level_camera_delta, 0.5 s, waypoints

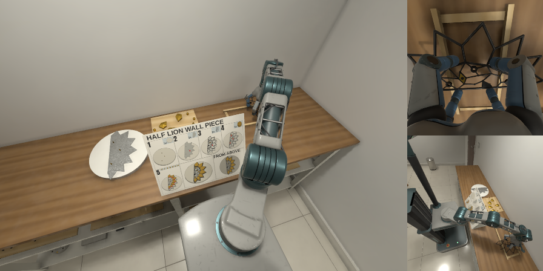R 332 680 747, 0 100 0, -55 0 -84, 91, tips 0 -58 157, 53 0 157, 0 51 157, -57 0 157. Base. Camera 741, 0 79 62, 100 0 0

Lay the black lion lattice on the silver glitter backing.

R386481465500500500485t500508500i496497500m498498500r510497499 B500500500
